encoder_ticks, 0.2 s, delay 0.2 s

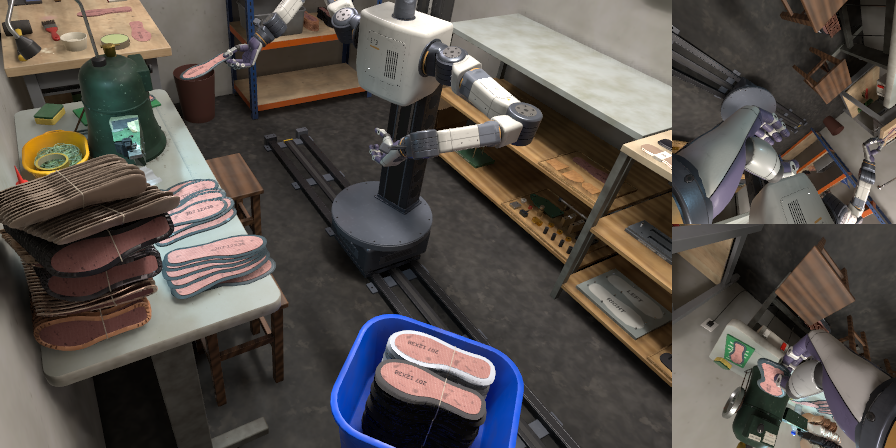R joints 59 125 -82 137 -150 26 74, 392 -535 895, 97 -26 2, 2 -1 -100, 0, tips 15 37 124, 20 51 125, 4 51 125, -12 47 122, -27 49 109. L joints 74 72 -75 98 -40 84 -93, 436 231 911, -39 -92 3, -9 7 99, 40, tips 15 -19 125, 21 -74 125, 4 -74 125, -12 -75 122, -28 -77 109. Torso joints 535. Base. Camera 1511 1002 1706, -58 -49 -65, -68 73 6
2715,3470,1118,3602,340,2349,2887,0,15,37,124,20,51,125,4,51,125,-12,47,122,-27,49,109,2895,2865,1191,3161,1591,3009,985,40,15,-19,125,21,-74,125,4,-74,125,-12,-75,122,-28,-77,109,535,0,0,2048

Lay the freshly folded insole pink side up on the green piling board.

2729,3397,1114,3555,339,2429,2915,1,17,49,120,20,45,123,4,46,122,-12,47,122,-28,48,109,2896,2862,1191,3159,1590,3009,987,40,15,-19,124,21,-74,125,4,-74,125,-13,-75,121,-28,-77,109,535,0,0,2048
